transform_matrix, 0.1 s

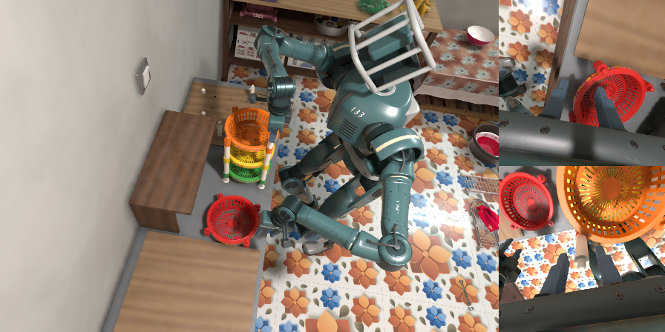R 390 27 356, -1 0 -100, -37 -93 0, 40. L 460 278 129, 23 -7 -97, 92 -32 24, 40. Base. Camera 714 675 1219, -20 -52 -83, -96 25 8
right matrix: 0.929 -0.371 -0.009 0.390 -0.371 -0.929 -0.001 0.027 -0.008 0.004 -1.000 0.356; gripper: 0.040
left matrix: 0.325 0.918 0.227 0.460 0.946 -0.317 -0.073 0.278 0.005 0.239 -0.971 0.129; gripper: 0.040
base: 0.000 0.000 0.000

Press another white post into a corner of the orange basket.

right matrix: 0.935 -0.355 0.000 0.393 -0.355 -0.935 -0.003 0.021 0.001 0.002 -1.000 0.393
left matrix: 0.326 0.918 0.227 0.459 0.945 -0.317 -0.073 0.278 0.005 0.239 -0.971 0.128
